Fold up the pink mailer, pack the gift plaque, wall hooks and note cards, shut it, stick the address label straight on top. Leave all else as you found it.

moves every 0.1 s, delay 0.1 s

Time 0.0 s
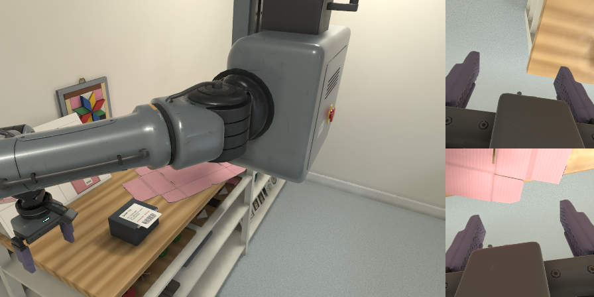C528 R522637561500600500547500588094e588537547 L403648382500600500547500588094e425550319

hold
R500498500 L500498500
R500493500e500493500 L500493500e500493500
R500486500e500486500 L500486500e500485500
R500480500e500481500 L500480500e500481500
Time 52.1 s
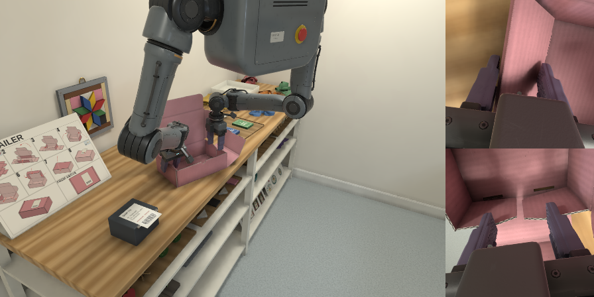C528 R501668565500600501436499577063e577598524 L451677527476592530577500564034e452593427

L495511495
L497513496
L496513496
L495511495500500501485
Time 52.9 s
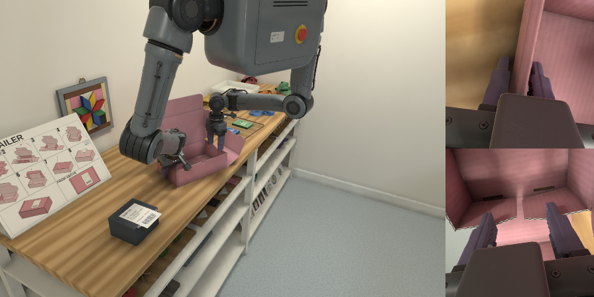C528 R501668565500600501436499577063e577598524 L450682526476592531577499563018e453593427

hold
L498501498
L498498498
L498495498
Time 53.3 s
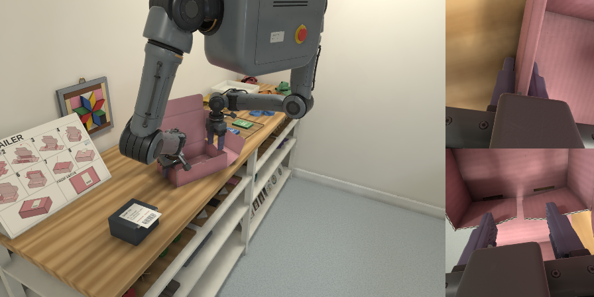C528 R501668565500600501436499577063e577598524 L449682525476592530577500563015e453593427

hold
L498498499500500500500
L498504499
L498509499
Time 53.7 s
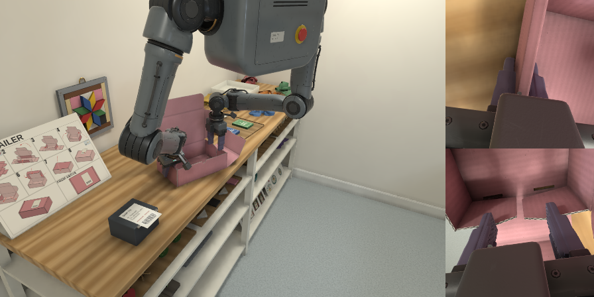C528 R501668565500600501436499577063e577598524 L449682525476592530577500563014e452593427

L498511499
L498513499
L499516499
L499518499
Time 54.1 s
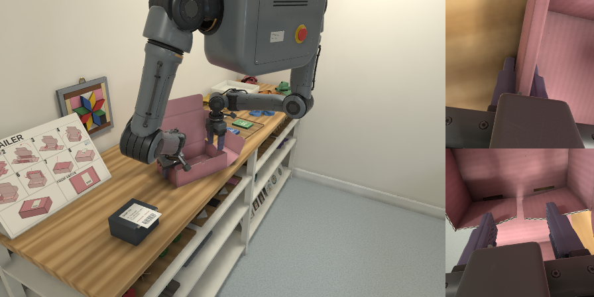C528 R500668564500600501436499577063e577598524 L449683525476592529577500563014e453593428

hold
hold
L499508499
L499503500
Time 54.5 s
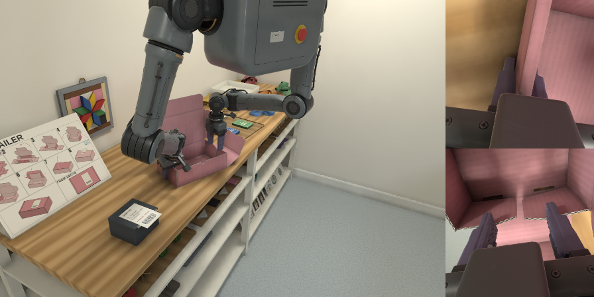C528 R500668564500600501436499577062e577598524 L449684525476593529577500563014e454594428

L499502500
hold
hold
R502488500501511506500
R502471502504522513468
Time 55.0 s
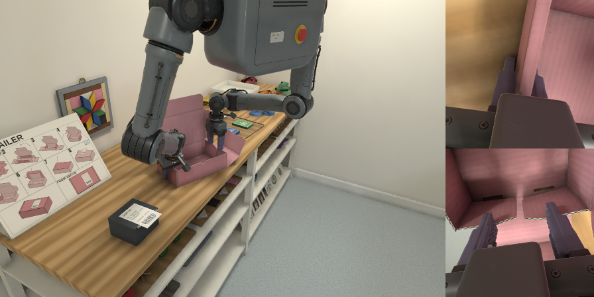C528 R501666565496600502441496581063e579598521 L449684525477593529577500563014e454594428

R505462504508527514500 L499502500
R509461507511528513500
R517469507511525514500
R523476508511522516500e569472535
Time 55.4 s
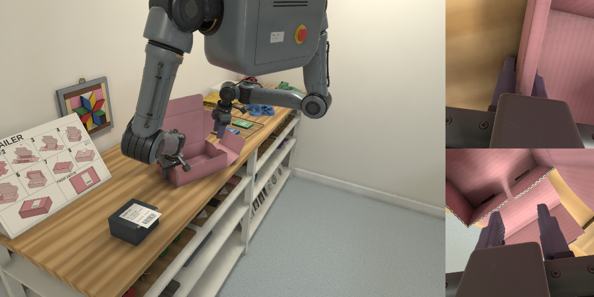C528 R505650567479595521480475595030e601593524 L449684525477593529577500563014e454594428

R529482509510520518500e567463534
R534486512509519521500e561459521
R535492519505517523500e550461504
R531500523498515523500e540466497
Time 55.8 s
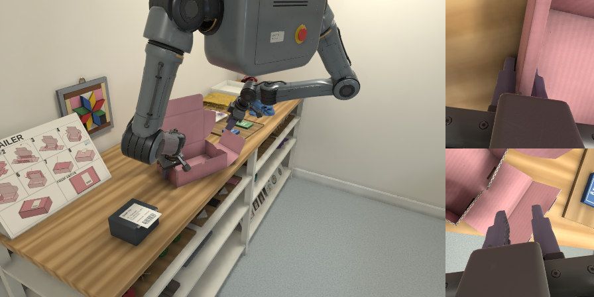C528 R519643574460583539518465592030e627577534 L449684525477593529577500563014e454594428

R526507526490513521500e528472504
R522512527484512519500e517479513
R520516527479513516500e508487518
R518520526475514512500
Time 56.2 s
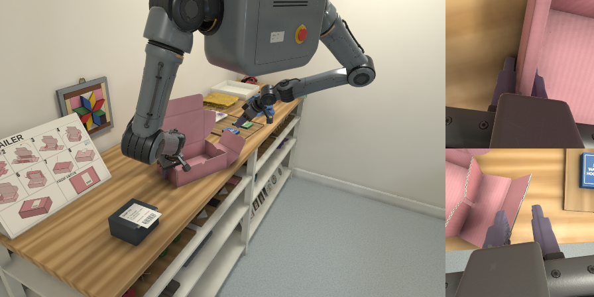C528 R528648586444577531543495590030e635567538 L449684525477593529577500563014e454594428

R514529522475514507500
R509541514477512503500
R502549505479510498500
R498550500482508494500
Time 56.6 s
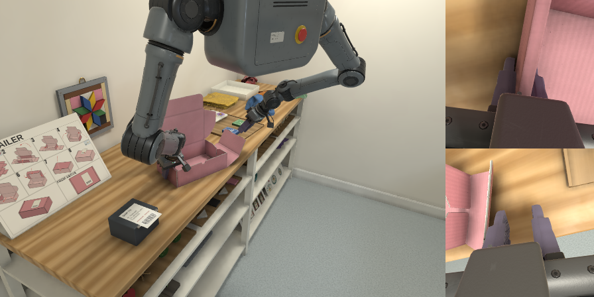C528 R532665593445583513559527576030e626574545 L449684525477593529577500563014e454594428

R498535498488505495500
R500514499495502497500
hold
R500500500
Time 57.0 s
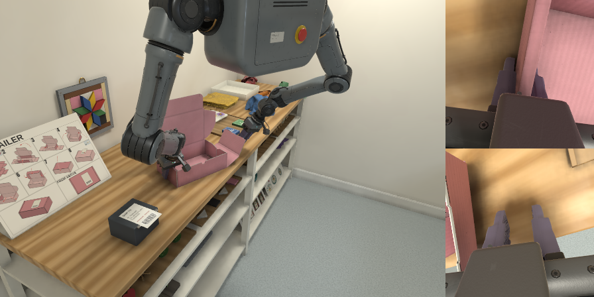C528 R531674592450586506564532570030e619579547 L449684525477593529577500563014e454594428

R500500499501500500526
R491498493501501499500
R479495484501501498500
R472491480503502497500
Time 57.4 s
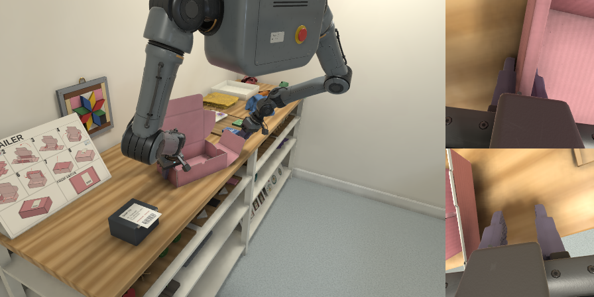C528 R529673590451587507565530570044e619579546 L449684525477593529577500563014e454594428

R473487480504503495500
R475484481504503494500
R475482482505503494500
R474481481504503495500 L499502500
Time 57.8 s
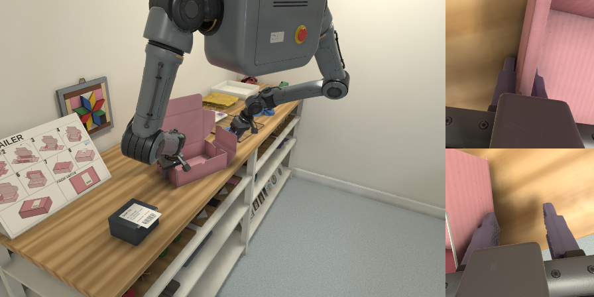C528 R517667581458590515569521569056e616583541 L449684525477593529577500563014e454594428

R473483480503502496500
R472488480
R471495478
R472506478
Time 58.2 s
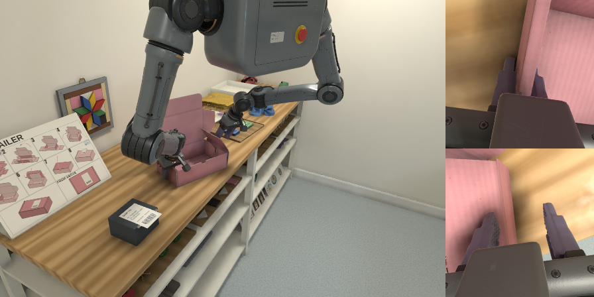C528 R504661570463591519572515568056e608588537 L449684525476593529577500564014e454594428

R474517480
R480527485504503495500
R488534492508506489470e468508519
R497529498508505490500e474505518
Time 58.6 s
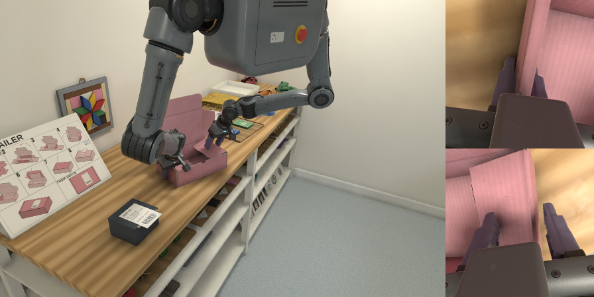C528 R495671563471592526576506565056e597592540 L449684525476593529577500564014e454594428

R505518504
R508512504
R507511504500500499500
R506511504
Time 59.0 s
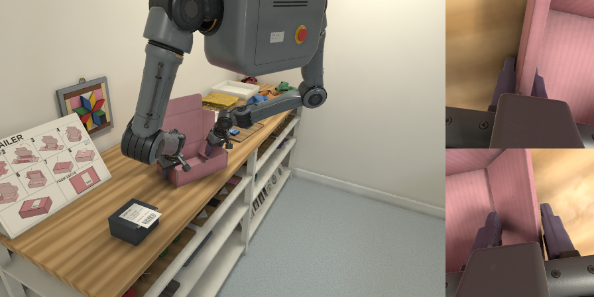C528 R497678565475592530577500564036e594593541 L449684525477593529577500563014e454594428

R504510504
R503512502
R504513502500500500484
R505510502
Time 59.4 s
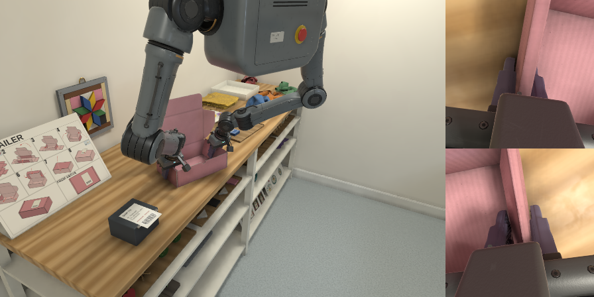C528 R499681567475592530577500563017e594593541 L449684525476593529577500564014e453594428

R501507499
R501504499
R501501499
R500500499
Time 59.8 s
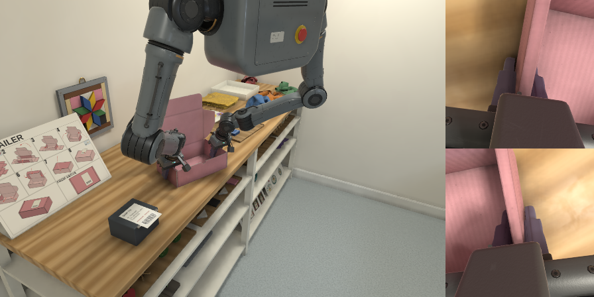C528 R499681567475592531577500563015e594593541 L449684525476593529577500564014e454594428

hold
R500503499
R500508499
R500513499
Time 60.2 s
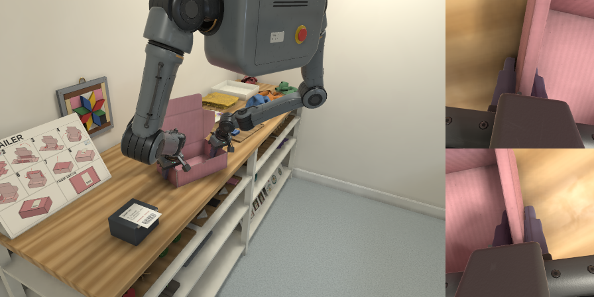C528 R499681567475592531577500563014e594593541 L449684525476593529577500564014e453594428

R500517498
R500517498
R500518498
R500517498
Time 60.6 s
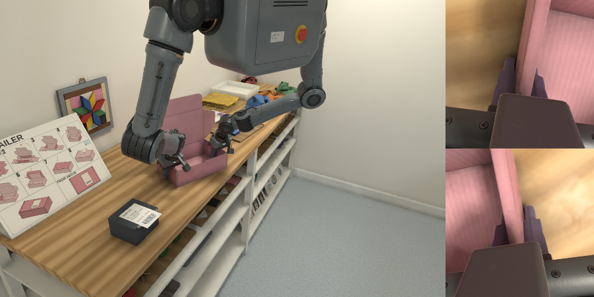C528 R499684567476592530578500563015e592593540 L449684525476593529577500564014e453594428

hold
R500511498501499501500
R500505498
R499502498
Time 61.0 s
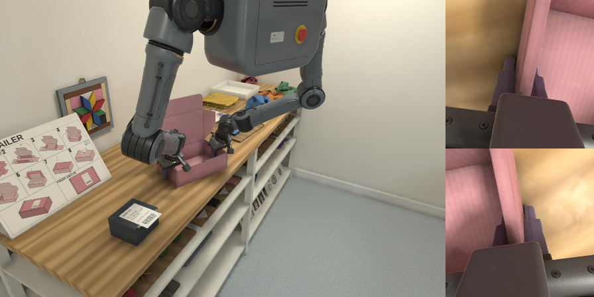C528 R499684567477593530578499563014e593594540 L449684525476593529577500564014e453594428

R499502499
hold
hold
R499499499501499502526 L499499500501500501526e495498501
R499496499 L499497500
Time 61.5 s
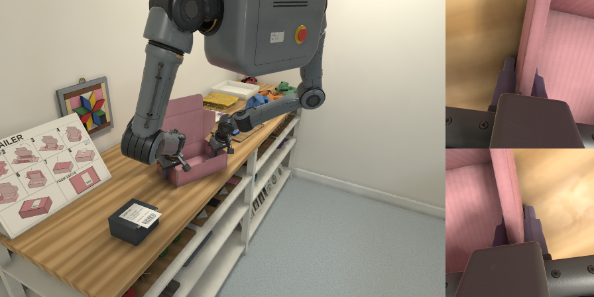C528 R499684567476593529577500563014e593594540 L449684525476593529577500564014e453594428

R499494499 L499494501
R500490500 L500490501
R500474500 L500474501
R500457501501500500500e515493508 L500458501
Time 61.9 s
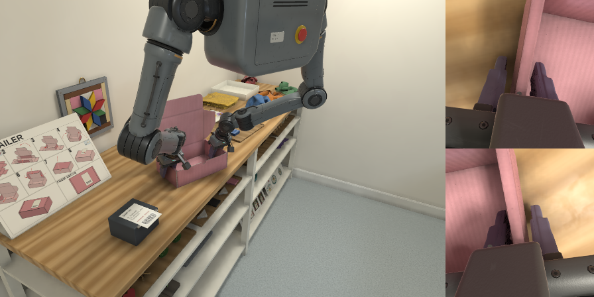C528 R499680566475592530577500564035e594593540 L449680525476592529577500563039e452593427

R499450501e515493508 L500450501
R501451502500498499500e513494502 L500451498
R507462506499488496500 L502461486495500496500
R514472514500478492540 L502471472489499494540
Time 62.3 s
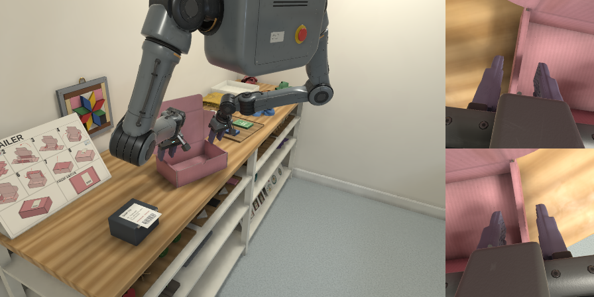C528 R499659567475592529574499567040e601590543 L449658524476593529577500563040e449591421

R518478521505477484540 L505475460482498502540
R514479526512480477540 L505474454476498511540
R503482534512481476538 L503484453477500503540
R498488540506480476500 L508499452482501488540
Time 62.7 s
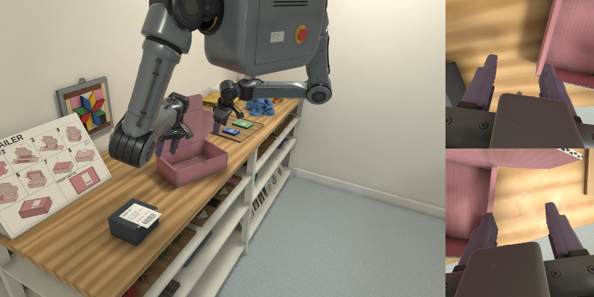C528 R504647580492593535541471586076e598590547 L451646505475597499576521562068e453590415

R493496538498480480500 L513511453493499481500
R486499540492480486500 L507514463505496483500
R482503542487478489500 L503512473507496488500e577489482
R478507543484473492500 L502507485e537493494
